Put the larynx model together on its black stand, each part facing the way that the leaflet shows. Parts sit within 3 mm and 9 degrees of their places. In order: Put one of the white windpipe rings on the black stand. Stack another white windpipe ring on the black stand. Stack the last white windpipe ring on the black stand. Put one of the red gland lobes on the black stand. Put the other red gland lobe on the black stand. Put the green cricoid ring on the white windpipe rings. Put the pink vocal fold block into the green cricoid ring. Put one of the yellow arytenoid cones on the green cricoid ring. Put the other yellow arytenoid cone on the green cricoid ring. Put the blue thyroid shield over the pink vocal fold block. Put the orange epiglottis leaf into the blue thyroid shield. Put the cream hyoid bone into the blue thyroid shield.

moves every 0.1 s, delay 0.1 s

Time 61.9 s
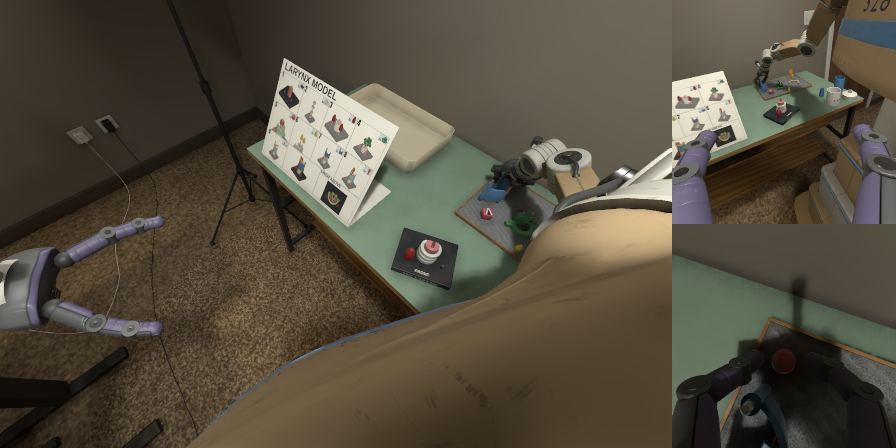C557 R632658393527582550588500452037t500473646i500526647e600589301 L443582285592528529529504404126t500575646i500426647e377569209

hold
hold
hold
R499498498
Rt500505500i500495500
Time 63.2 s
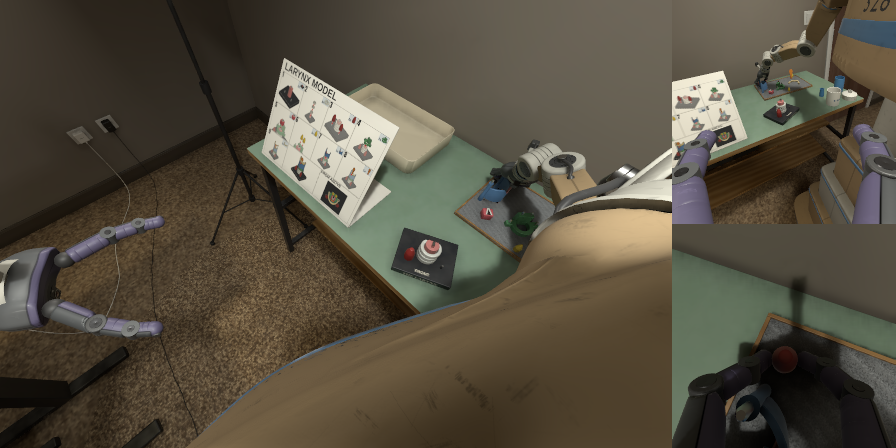C557 R632660393527582550588500452022t500481646i500520647e600590302 L443582285592528529529504404126t500575646i500426647e377569209

Rt500513495i500480492
R500495499i500481492
R500483499t500513495i500481492
R500470499
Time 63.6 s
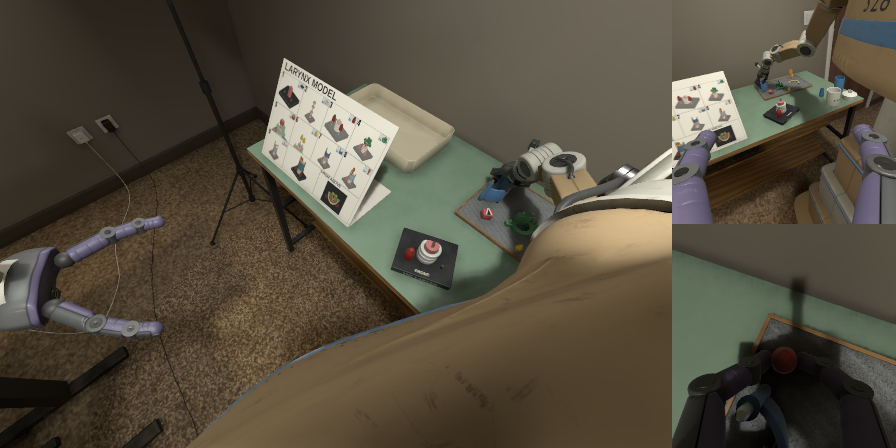C557 R632659393527582550588500452019t500482646i500518646e600589302 L443582285592528529529504404126t500575646i500426647e377569209

R500462498e509497494
R499460498
R497458496501498500500
R493458492502496500500
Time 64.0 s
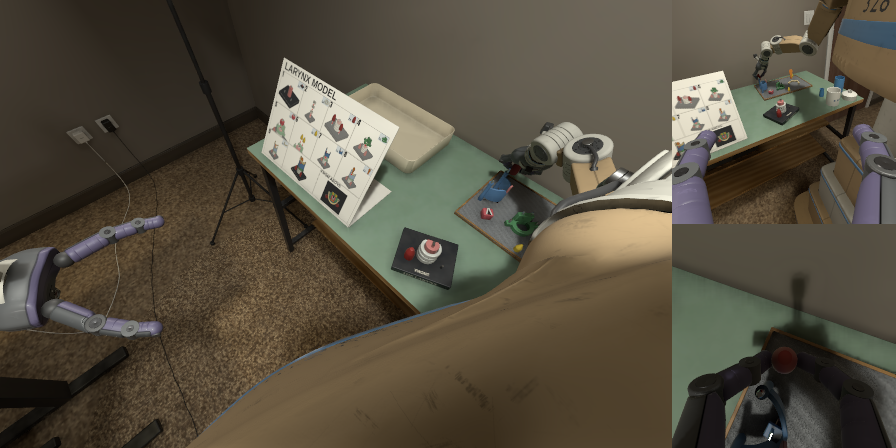C557 R632644393527582551588500452019t500482645i500518646e603589299 L443582285592528529529504404126t500575646i500426647e377569209

R485468481504492499500
R477477471507488498500e497515464
R472489464509485497500
R470497462509484497500
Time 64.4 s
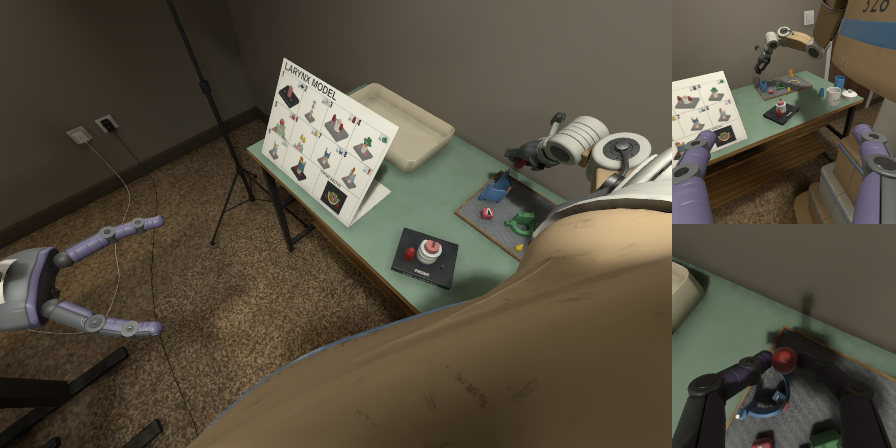C557 R625632385522577560593501464019t500482645i500518646e602593290 L443582285592528529529504404126t500575646i500426647e377569209

R468501462509483498500
R467501461508482498500
R465502459507481499500
R464502458505481500500
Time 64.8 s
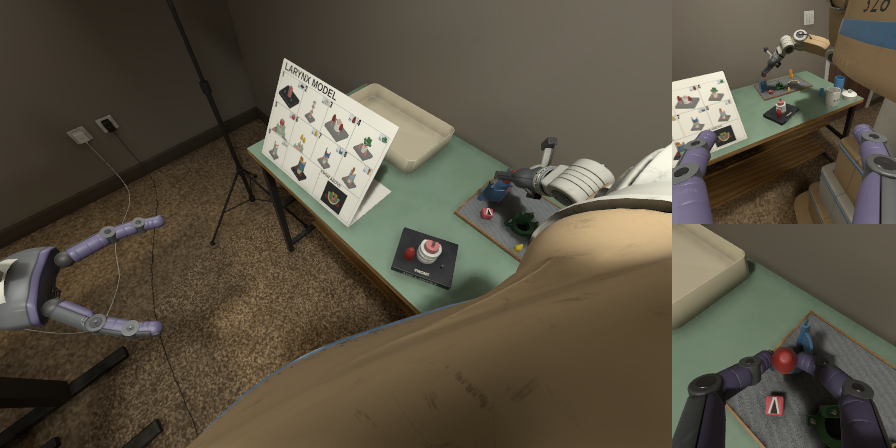C557 R612632370509569572599500488019t500482645i500518646e598598268 L443582286592528529529504404126t500575646i500426647e377569209

R465501459502481500500e497491458
R464501458501480500500
R463501457499479500500
R463502458498480500500
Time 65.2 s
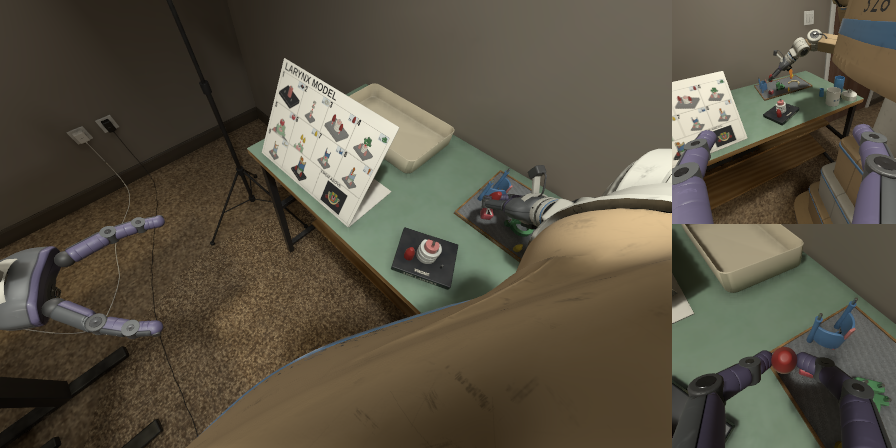C557 R597633353490567574599499514019t500482645i500518646e596595249 L443582286592528529529504404126t500575646i500426647e377569210

R465501460495481499500
R465501461493481498500
R468501464492482497500
R468501464491482497500
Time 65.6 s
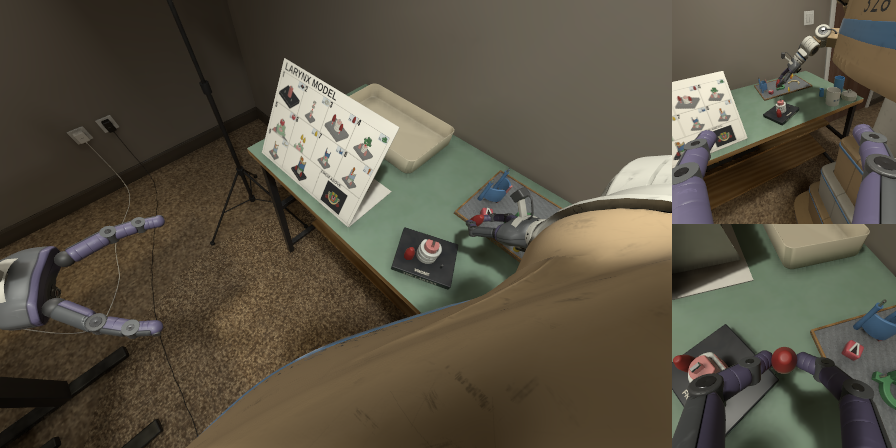C557 R582634337474572564592498539019t500482645i500518646e597589239 L442582286592527529529504404126t500575646i500426647e377569210

R469504465491483497500
R471508467491484497500
R479520477494488498500
R490531488496494499500
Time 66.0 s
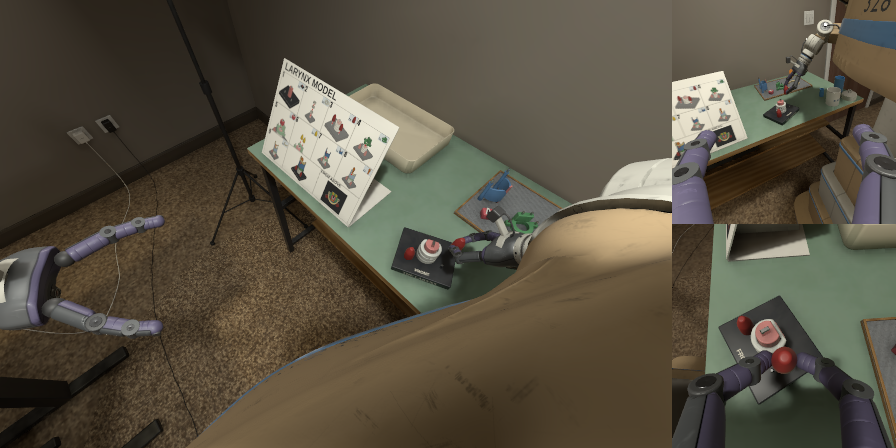C557 R570637323466581548581499559019t500482645i500518646e601584237 L442582286592528529529504404126t500575646i500426647e377569210

R497534496
R499528498499499500500
R500517499
hold
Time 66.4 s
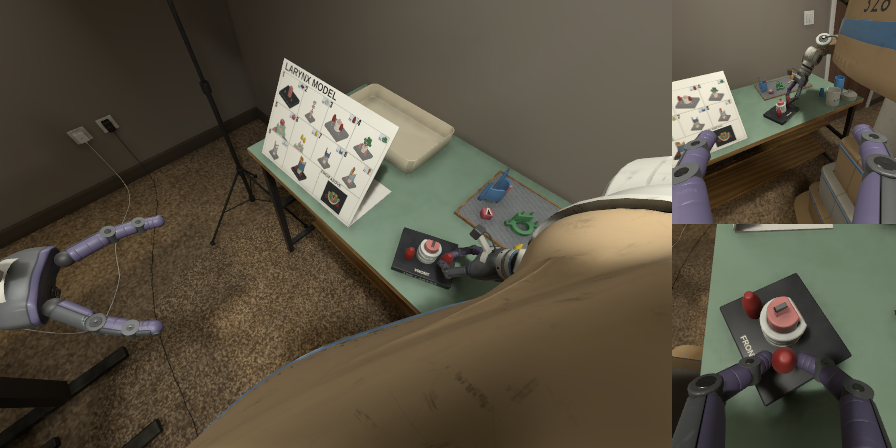C557 R568650321464582545579501562019t500482645i500518646e594589236 L442582286592528529529504404126t500575646i500426647e377569210

hold
hold
R501500499
R501503499e494504499
R501504499
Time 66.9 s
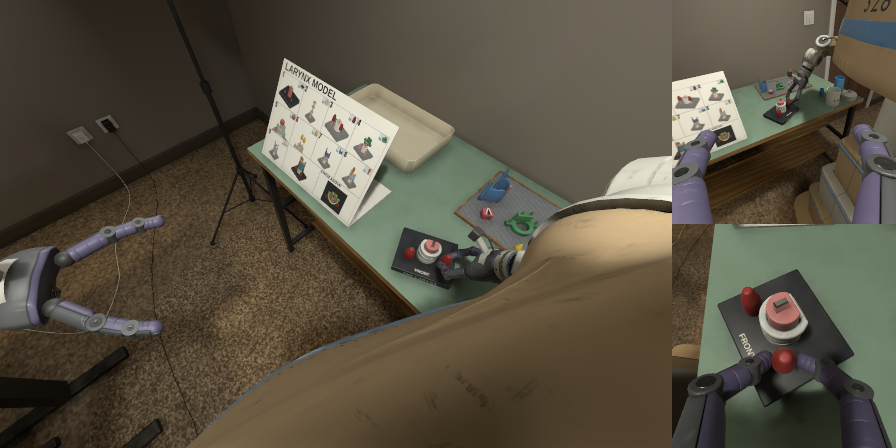C557 R568651321464582545579501562019t500482645i500518646e594589236 L442582286592528529529504404126t500575646i500426647e377569210

R501505499
R501505499
R501505499
R500505499
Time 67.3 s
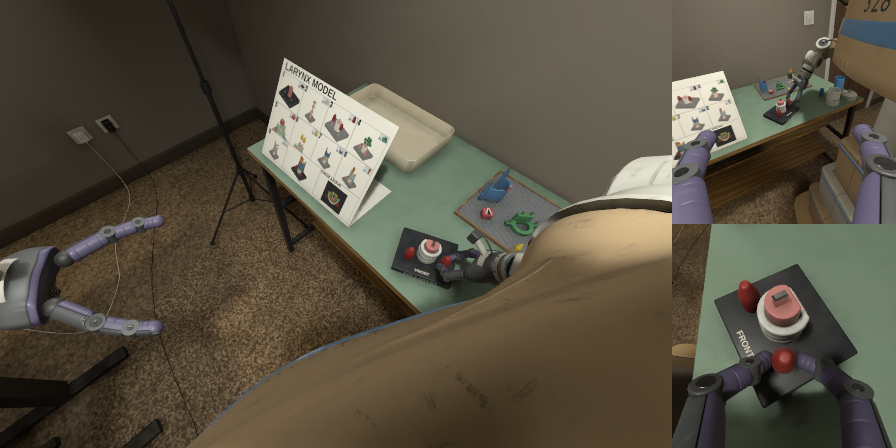C557 R568653321464582545579501562019t500482645i500518646e592591236 L443582286592528529529504404126t500575646i500426647e377569210

R500505499
R500505500
R501504500
hold
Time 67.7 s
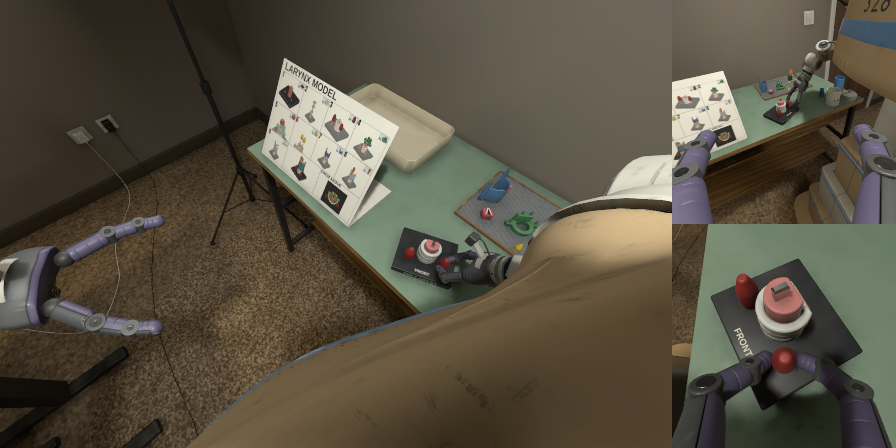C557 R568656321464582545579501562019t500482645i500518646e590592236 L443582286592528529529504404126t500575646i500426647e377569210

hold
Rt500510496i500485494
Rt500504499i500494498
Rt500499500i500501500
R501498499t500497500i500503500
Rt500495500i500504500
Rt500494500i500505500
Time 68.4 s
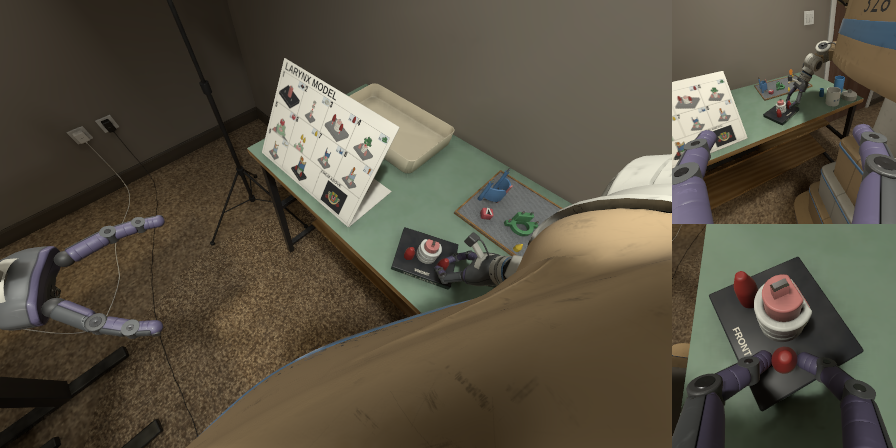C557 R568656321464582545579501562023t500481646i500520646e590592236 L443582286592527529529504404126t500575646i500426647e377569210

hold
hold
hold
hold
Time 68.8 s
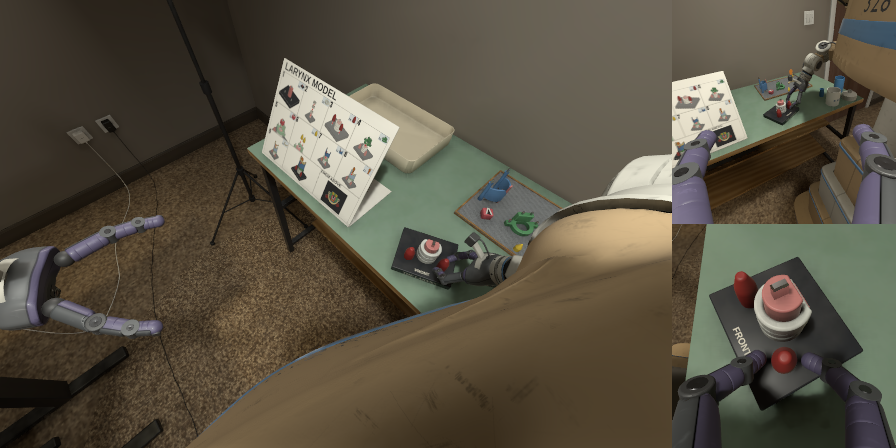C557 R568656321464582545579501562034t500475646i500525647e590592236 L443582286592528529529504404126t500575646i500426647e377569210

hold
hold
hold
R501500500
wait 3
R500485499t500489500i500511500
R500471499t500477500i500523500
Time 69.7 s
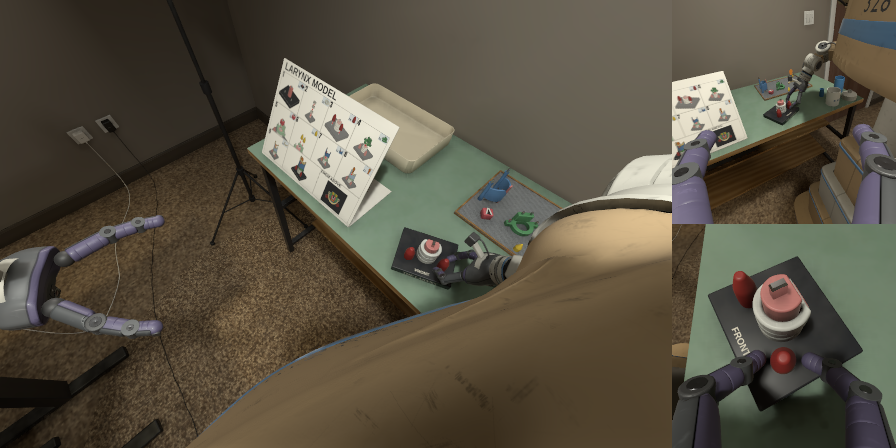C557 R569656321464582545579501562034t500475646i500525647e590592237 L443582286592528529529504404126t500575646i500426647e377569210

R502463501t500469500i500531500
R505463506500501500500
R514470517500504500500
R523480530500507500500
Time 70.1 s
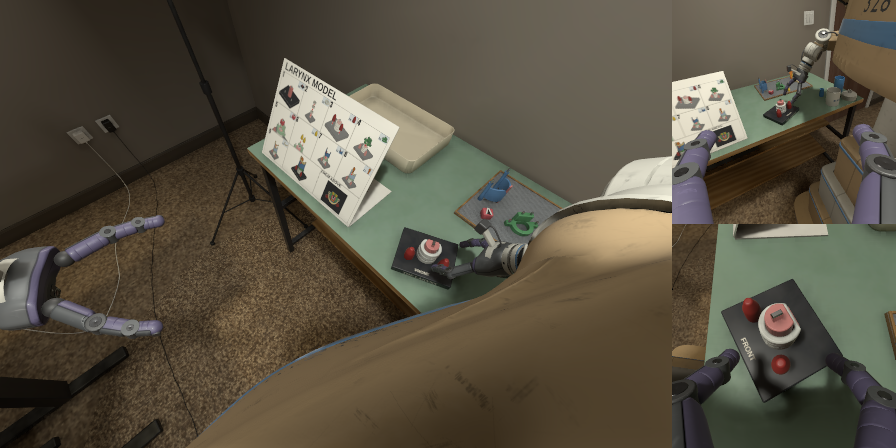C557 R569643322465582545579500561090t500446646i500552647e599587238 L443582286592527529529504404126t500575646i500426647e377569210

R530488538499509500500
R533492542499510499500e530490540
R533495542499510499500e527488538
R533495542499510499500e520491539
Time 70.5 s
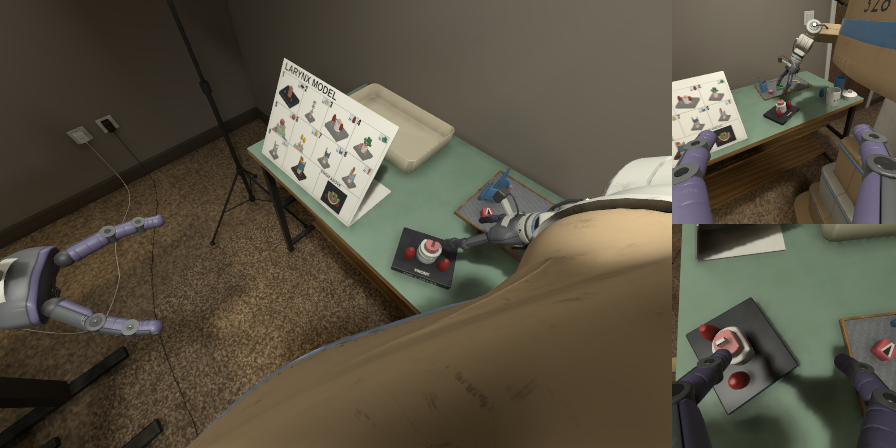C557 R580637337471583547586501552099t500442646i500557647e610584252 L442582286592528529529504404126t500575646i500426647e377568210

R533494541499511499500
R533493541499513499500
R532493542498514498500
R531493541498515498500
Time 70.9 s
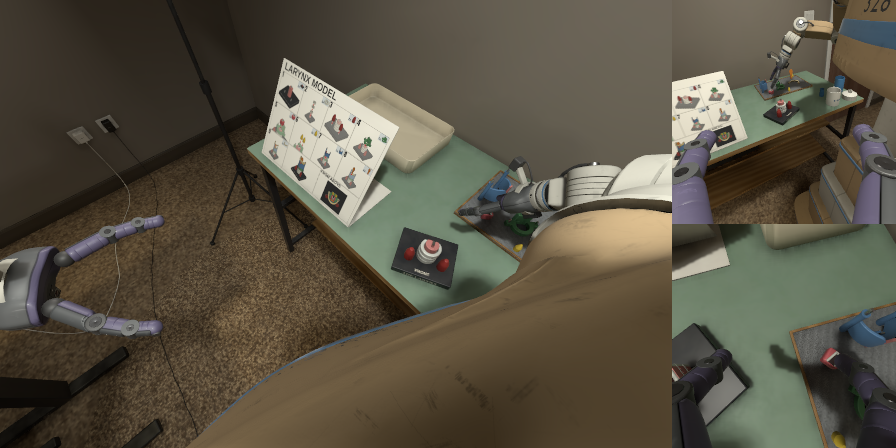C557 R594636354479584550593501538099t500442646i500557647e617581267 L442582286592528529529504404126t500575646i500426647e377569210

R530493539498517498500
R528492536498518499500
R524492530498518499500e498494534
R518496521497518499500e496497528
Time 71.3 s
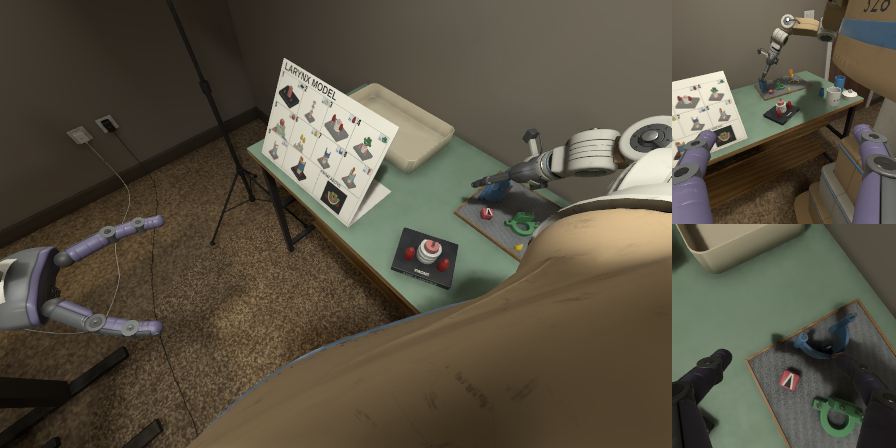C557 R607633372492586550599501515099t500442646i500557647e619577284 L443582286592528529529504404126t500575646i500426647e377569209

R513508515498516499500e491504520
R510521511498513499500e485515513
R506529505499507499500e481522504
R501528501500503500500e482522498
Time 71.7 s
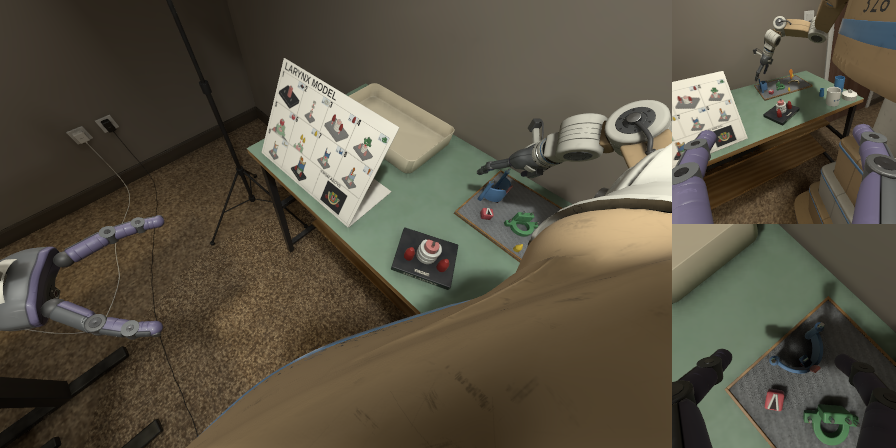C557 R614637379503588547600500493099t500442646i500557647e616579292 L443582285592528529529504404126t500575646i500426647e377569209

R499517498e489514497
R499506498
hold
hold
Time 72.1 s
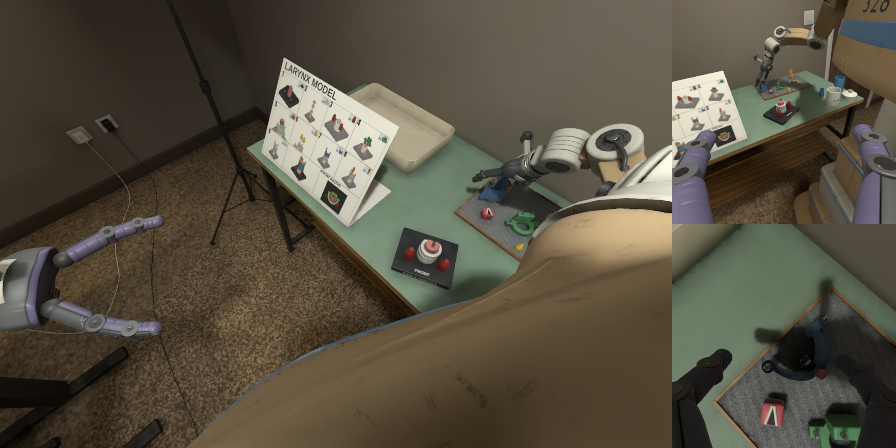C557 R614645380504588547600500490099t500442646i500557647e611584292 L443581285592528529529504404126t500575646i500426647e377568209

hold
hold
R499497498
R498497498
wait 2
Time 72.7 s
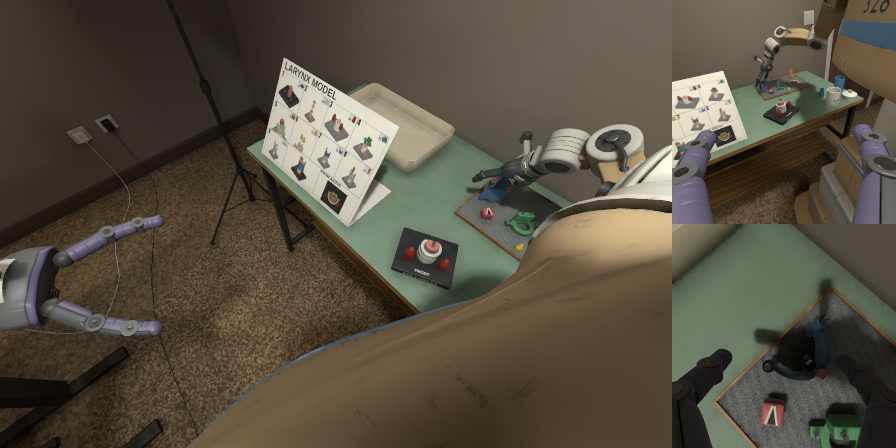C557 R614645380504588547600500491099t500442646i500557647e611584292 L443581285592528529529504404126t500575646i500426647e377568209

hold
R500496499 L500497498
R500490499e493499501 L500491498e502494502
R500482499e488494502 L500483499e503487503
R499476498e487489502 L500476499e503482504
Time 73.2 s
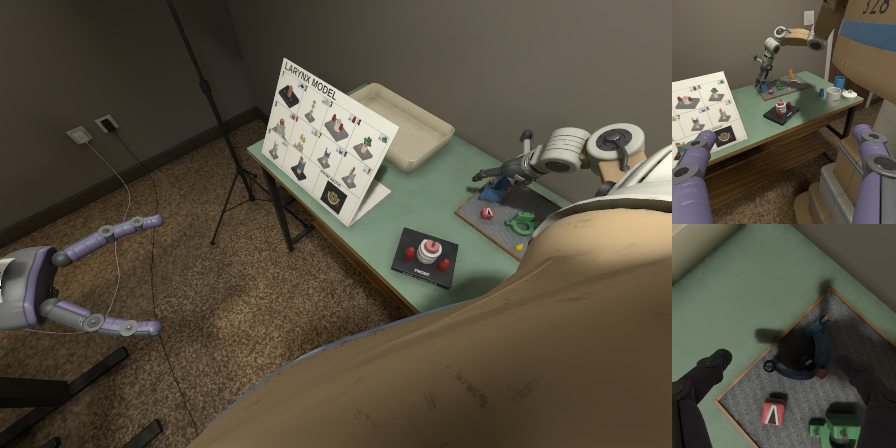C557 R614644380504588547600500490099t500442646i500557647e610585292 L443581285592528529529504404126t500575646i500426647e377569209

R499471498e489486504 L499471498e502480504
R500472499e491485504 L499474498e502480503
R500475499e492484503 L500476498e502480503
R500477498e493484503 L500478498e502481502
